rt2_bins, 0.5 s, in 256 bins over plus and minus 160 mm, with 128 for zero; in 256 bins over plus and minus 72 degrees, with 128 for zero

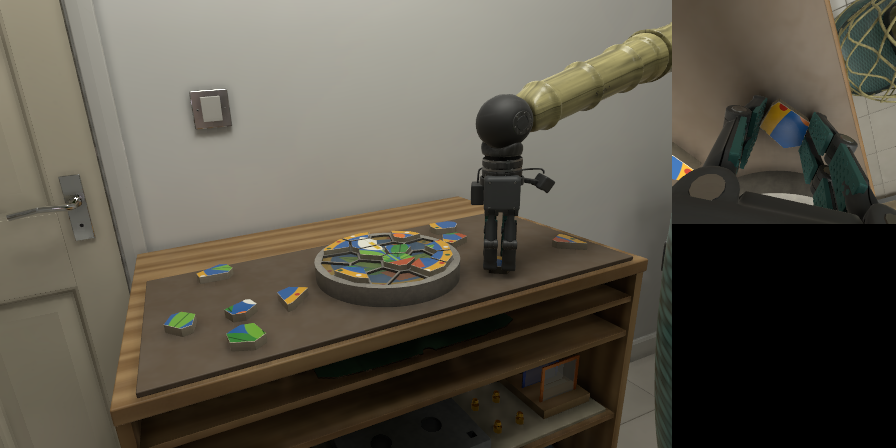R 514 -195 37, -1 0 -100, -60 80 0, 49. Base. Camera 74 440 343, 79 -53 -30, -57 -82 -7

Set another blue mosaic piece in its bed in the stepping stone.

0 161 145 164 128 128 143 162 128 128 128
